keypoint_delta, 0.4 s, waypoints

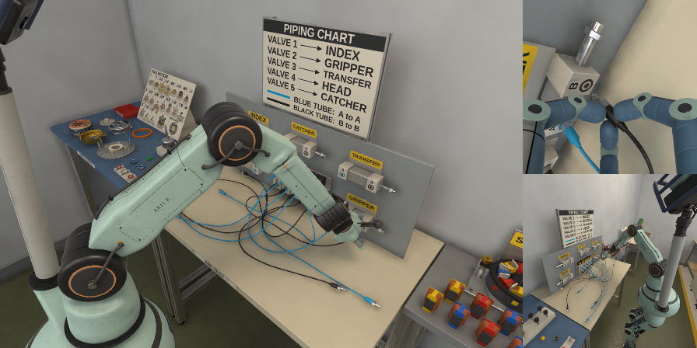R 292 718 757, 47 74 49, -51 68 -53, 10, tips 0 -13 132, 13 5 132, -11 6 132. Base. Camera 799, 0 55 84, 100 0 0

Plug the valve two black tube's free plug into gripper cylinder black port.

R511503510490509496501495506t500500500i492497495m508499495 B500500500
